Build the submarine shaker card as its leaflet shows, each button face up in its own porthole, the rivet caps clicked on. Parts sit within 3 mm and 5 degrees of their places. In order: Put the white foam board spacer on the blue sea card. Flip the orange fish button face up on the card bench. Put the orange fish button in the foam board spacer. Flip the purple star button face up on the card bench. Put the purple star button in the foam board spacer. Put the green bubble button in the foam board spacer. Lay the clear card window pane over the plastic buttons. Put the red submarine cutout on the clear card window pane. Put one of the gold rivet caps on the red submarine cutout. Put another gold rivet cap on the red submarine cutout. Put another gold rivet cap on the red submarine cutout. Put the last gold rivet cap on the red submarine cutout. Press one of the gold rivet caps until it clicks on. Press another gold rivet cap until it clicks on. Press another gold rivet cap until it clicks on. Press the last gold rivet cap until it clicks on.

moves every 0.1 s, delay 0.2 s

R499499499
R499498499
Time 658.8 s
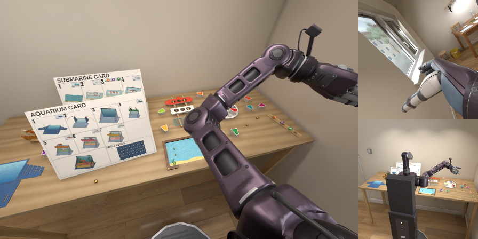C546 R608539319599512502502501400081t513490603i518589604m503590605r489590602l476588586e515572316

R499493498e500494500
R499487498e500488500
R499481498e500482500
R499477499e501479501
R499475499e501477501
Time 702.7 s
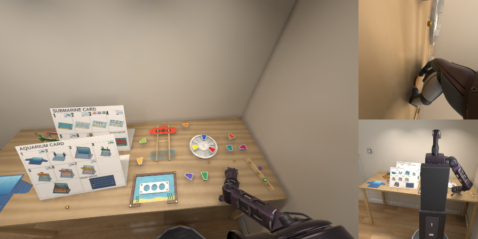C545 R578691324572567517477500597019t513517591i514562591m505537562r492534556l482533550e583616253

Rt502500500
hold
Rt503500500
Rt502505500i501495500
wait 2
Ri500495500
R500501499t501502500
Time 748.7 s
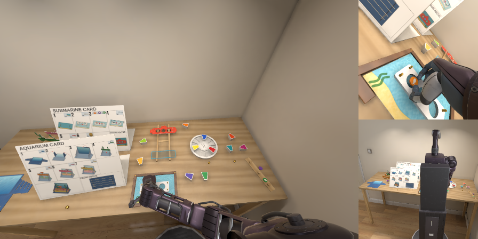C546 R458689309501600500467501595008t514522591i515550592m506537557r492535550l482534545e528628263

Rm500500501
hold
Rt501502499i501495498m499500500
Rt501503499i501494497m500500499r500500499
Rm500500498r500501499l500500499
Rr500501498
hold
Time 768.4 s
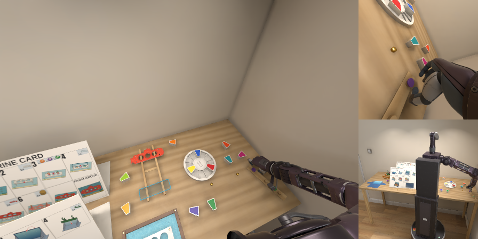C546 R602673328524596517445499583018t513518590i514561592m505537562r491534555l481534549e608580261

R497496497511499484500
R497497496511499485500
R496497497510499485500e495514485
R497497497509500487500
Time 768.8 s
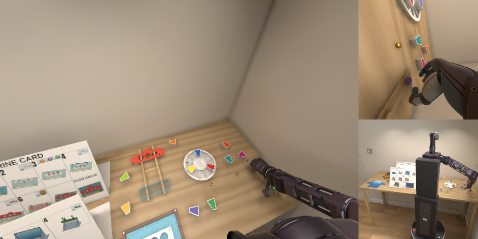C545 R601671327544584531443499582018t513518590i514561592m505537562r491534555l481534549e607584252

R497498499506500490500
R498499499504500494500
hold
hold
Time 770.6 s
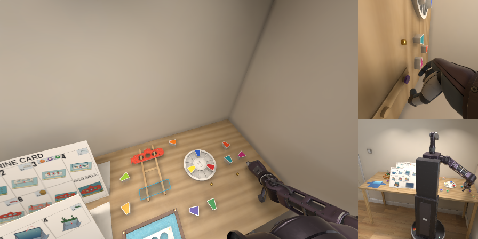C545 R601670326558571541443500582028t514512598i512569601m505537562r491534555l481534549e605590246

hold
hold
hold
R498502501502500497500t500511501i500489501l501499501
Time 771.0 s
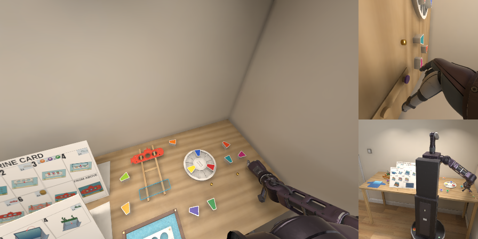C545 R601670326558571541443500582060t513490603i513589604m505537562r491534555l481534549e605590246

R497505501504500494500
R496507502506500491500t500514500i500487500
R496508502507500489500t499511500i500487500
R497508501506500491500t499513500i500486500
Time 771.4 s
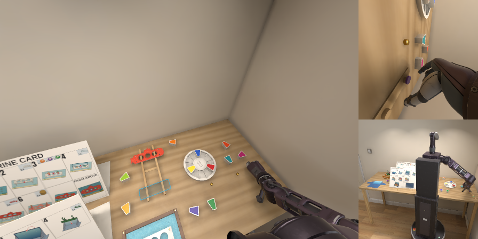C545 R601672327562566543443500582045t513500605i513578605m505537562r491534556l482533550e603593245

R497507501505500494500t500504500i500497500
R498508501t500508500i500495500m500500498r500500498l500500499
R498508500t500503500i500496500m500500501r501500500l500500501
R499505500m500500501r500500501l500500501
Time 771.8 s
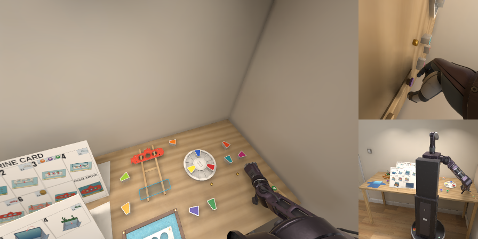C545 R600675327568555548443499582028t513511605i513567605m505537562r492534556l482533550e598602242

Ri500499500m500500501r500500501
R499500500t501506499i501494499m500500499r500500499l500500499
Rt500502500i500498500m499500500r500500499l500500499
Rt500506499i500494499m500500498r500500498l500500498
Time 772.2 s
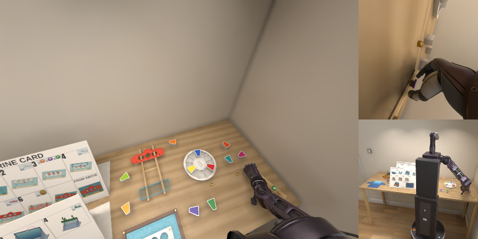C545 R600677327569555548443499582022t512515605i513562605m505536562r492534556l482533551e596604242

Rt500499500i500503500m500500501r500500501l501500500
Rm500500501r500500501l500500501
Ri500504501l500500501
hold
hold
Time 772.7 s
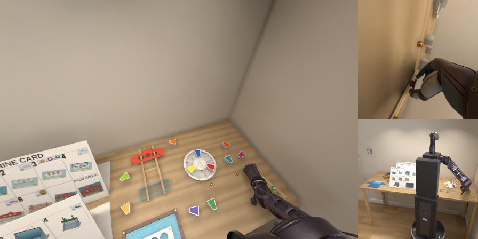C545 R600677327569555548443499582018t513518604i513561605m505536562r492534555l482533550e596604242

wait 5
R500499501
hold
hold
hold
R499499499t500505500i500495500
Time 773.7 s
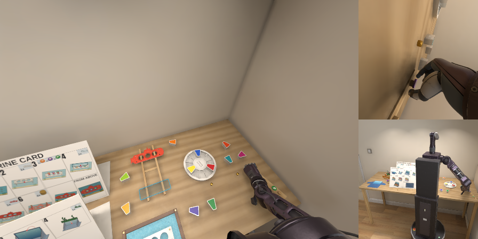C545 R600676327569555548443499582020t513517604i513563605m505536563r492534555l482533550e596604242

hold
R499500499i500495500
Rt500503500i500495500
Rt500503500i500495500
Rt500503500i500495500
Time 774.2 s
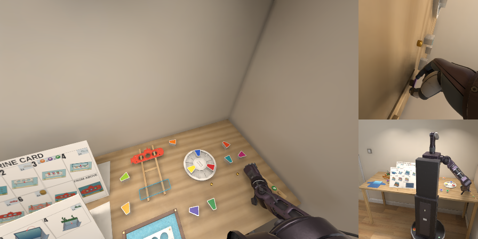C545 R600676327569555548443499582013t513521604i513558606m505536563r492534555l482533550e596604242

Rt500501500
Rt500503499i500495498m500500499r500500499
Rt500507498i501492497m500500497r500500497l501500498
Ri501493498
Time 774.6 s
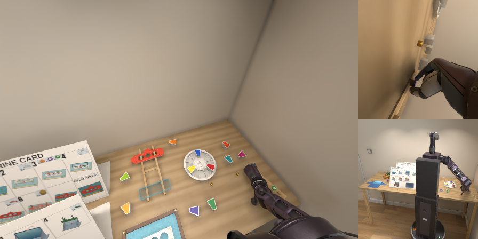C545 R600676327569555548443499582010t513523604i513554606m505536563r492534555l482533550e596604241

Rt501508498m500500497l501500498
Rm500500497r500500498l500500498
Ri501493498r500500498l500500498
Rm500500497r500500498l500500498
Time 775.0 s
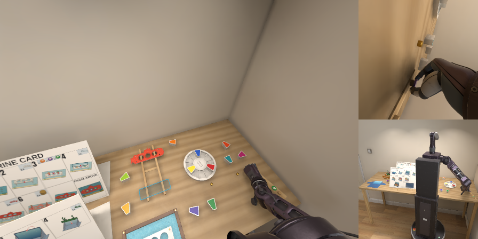C545 R600676327569555548443499582009t513523604i513553605m505537560r492534553l483533548e596604241

R499498500
R498491500t500507499m500500498r500501498l500501498
R498485499
R495486497499501505500
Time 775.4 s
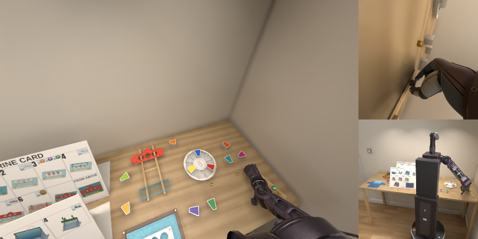C545 R600676327569555548443499582009t513523604i513553605m505537556r492534550l482533546e596604241

R493491495497503510500m500501499r499501499l500501499
R491495494496504515500
R490497492496505517500
R489498491496505517500e508487500
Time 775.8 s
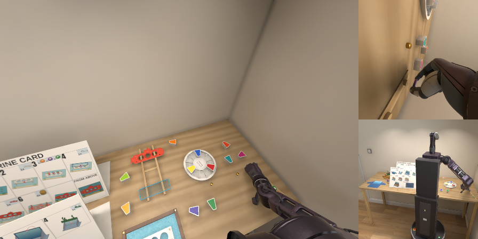C545 R598671325564562545445496584009t513523604i513553605m505537555r492535549l482534544e600599241

R489498492496505517500
R489498492496505518500
R489499491495505518500
R489499491495504517500
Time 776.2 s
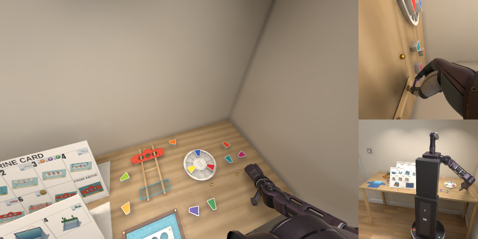C545 R593671322549579537453488588009t513523604i513553605m505538554r491535548l482535544e603594241

R490499492496504517500
R490499492496505517500
R490499491496505518500
R490499491496505518500
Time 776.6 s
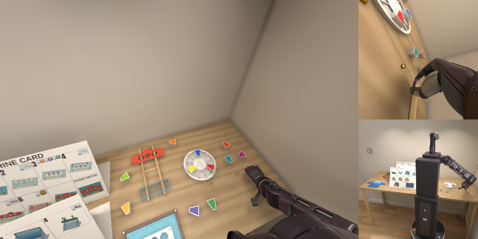C545 R589671318530591529463483591009t513523604i513553605m505538554r491535548l482535544e605590239

R490499491496505517500
R490499492496505517500
R490500492496504517500
R490500491495504517500
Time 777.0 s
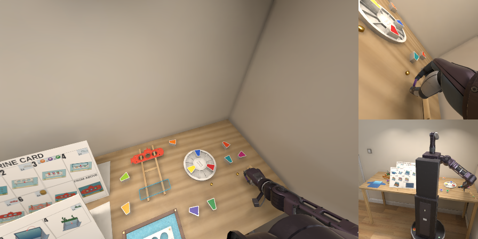C545 R584671314508597522475481595009t513523604i513553605m505538554r491535548l482535544e606588237

R490500491495505517500
R490500491496505518500
R490500491496505518500
R490500491496505517500t501508498
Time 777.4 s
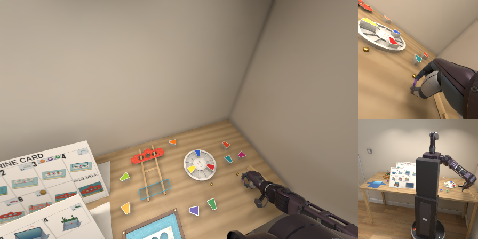C545 R580671310484597516486482597009t513523604i513553605m505538554r491535548l482535544e606587235

R490501491496505517500
R489501491496504517500
R489501491496504517500
R489501491495505518500
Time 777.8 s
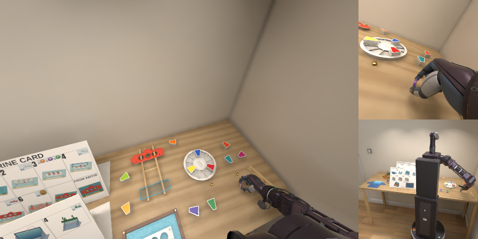C545 R575671306461591513497485599009t513523604i513553605m505538554r491535548l482535544e605589232

R490501491495505518500
R490501491496505517500e495508495
R489502491496505517500e494510494
R490502492496504515500e494509496
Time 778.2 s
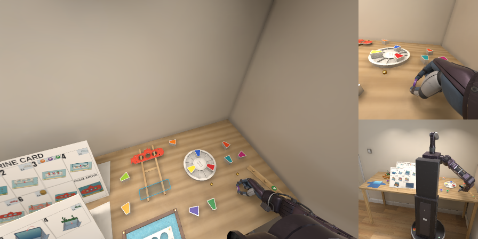C545 R570671302440579510507492599009t513524604i513553605m505538554r491535548l482535544e604590231

R492503494497503513500e495508499
R495507496498502508500
R496510498499501504500
R498511500
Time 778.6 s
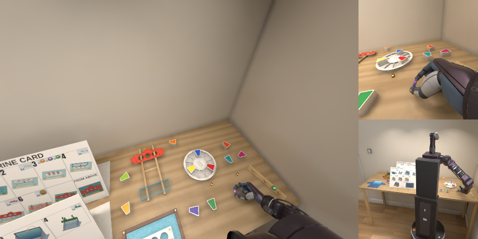C545 R566672299425566511513499599009t513524604i513553605m505538554r491535548l482535544e601594229

R499512500
R499508500
hold
hold
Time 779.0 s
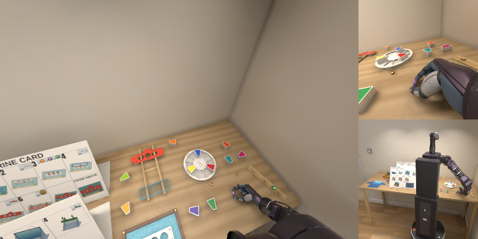C545 R566677298424564511514499599009t513524604i513553605m505538554r491535548l482535544e599598230

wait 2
R499500501
R499501501
hold
R499501500
R500501500
R500501500
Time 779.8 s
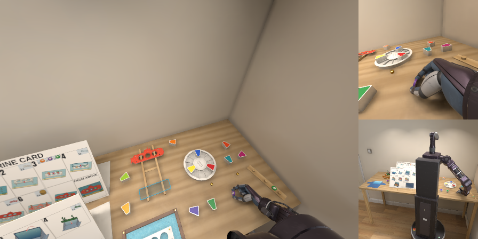C545 R566677298424564511514499599009t513524604i513553605m505538554r491535548l482535544e598599231

R500501500
R501500500
hold
R500500500
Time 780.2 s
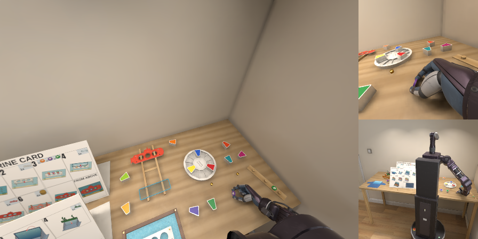C545 R566678298424564511514499599009t513524604i513553605m505538554r491535548l482535544e598599231

hold
hold
Rt501504499i500497499
R500500500t500499500i500499500
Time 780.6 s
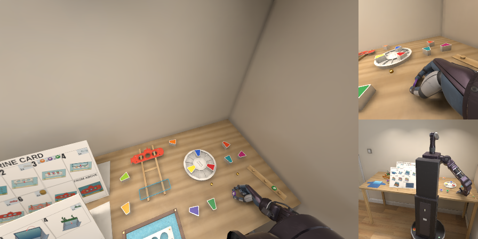C545 R567678298424564511514499599009t513524604i513553605m505538554r491535548l482535544e598599231

Rt500498500i500502500
R500500500t499496500i500504500
Rt499493500i500508500m500500502r500500502l500500501
Rt500495500m500499504r500499504l500500502
